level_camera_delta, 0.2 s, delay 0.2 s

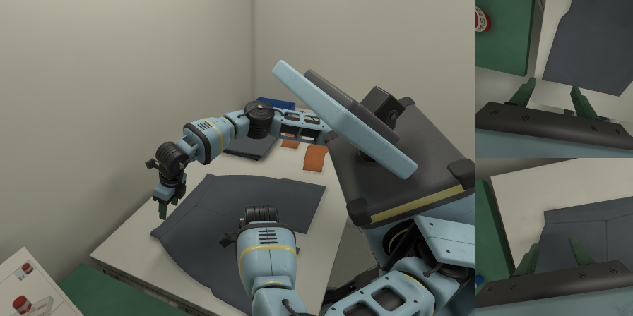R -233 701 786, -20 98 9, 37 -1 93, 59. L 38 720 525, -1 100 -1, 43 2 90, 69. Base. Camera 839, -1 55 84, 100 2 0

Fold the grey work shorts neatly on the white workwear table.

R476560515501507504492 L503537504500500501483 B500500500
